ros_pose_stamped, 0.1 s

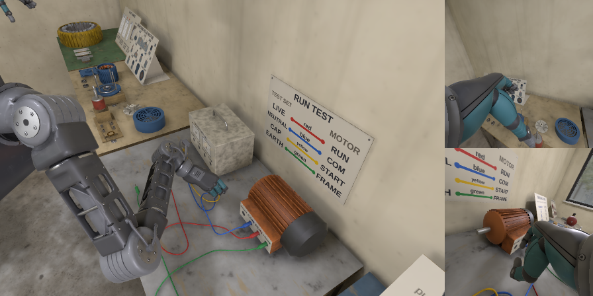R 294 -523 108, 22 -36 -91, -37 -89 27, 12, tips 17 28 106, 17 66 108, 7 43 74, -10 40 66. L 573 318 561, 20 -47 -86, -98 -2 -22, 96, tips 15 12 123, 21 -106 124, 4 -106 125, -13 -107 122. Base. Camera -310 -702 840, 73 20 -65, 26 -96 0
right_pose: {position: {x: 0.2937, y: -0.5234, z: 0.1079}, orientation: {x: 0.962, y: -0.166, z: 0.143, w: 0.164}}
right_gripper: {position: 0.0121}
right_thumb: {thumb_x: 0.0173, thumb_y: 0.0276, thumb_z: 0.1061}
right_index: {index_x: 0.0173, index_y: 0.0661, index_z: 0.1079}
right_middle: {middle_x: 0.0066, middle_y: 0.0432, middle_z: 0.0738}
right_ring: {ring_x: -0.0102, ring_y: 0.0400, ring_z: 0.0660}
left_pose: {position: {x: 0.5735, y: 0.3177, z: 0.5608}, orientation: {x: 0.668, y: -0.695, z: 0.249, w: 0.095}}
left_gripper: {position: 0.0960}
left_thumb: {thumb_x: 0.0150, thumb_y: 0.0120, thumb_z: 0.1231}
left_index: {index_x: 0.0211, index_y: -0.1056, index_z: 0.1242}
left_middle: {middle_x: 0.0040, middle_y: -0.1062, middle_z: 0.1253}
left_ring: {ring_x: -0.0126, ring_y: -0.1069, ring_z: 0.1215}
base: {forward: 0.0000, left: 0.0000, turn_left: 0.000}

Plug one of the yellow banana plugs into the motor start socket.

right_pose: {position: {x: 0.3203, y: -0.4912, z: 0.1117}, orientation: {x: 0.975, y: -0.094, z: 0.154, w: 0.129}}
right_gripper: {position: 0.0124}
right_thumb: {thumb_x: 0.0173, thumb_y: 0.0273, thumb_z: 0.1066}
right_index: {index_x: 0.0169, index_y: 0.0659, index_z: 0.1079}
right_middle: {middle_x: 0.0066, middle_y: 0.0432, middle_z: 0.0740}
right_ring: {ring_x: -0.0103, ring_y: 0.0404, ring_z: 0.0652}
left_pose: {position: {x: 0.5735, y: 0.3176, z: 0.5606}, orientation: {x: 0.668, y: -0.695, z: 0.249, w: 0.095}}
base: {forward: 0.0001, left: -0.0001, turn_left: 0.000}
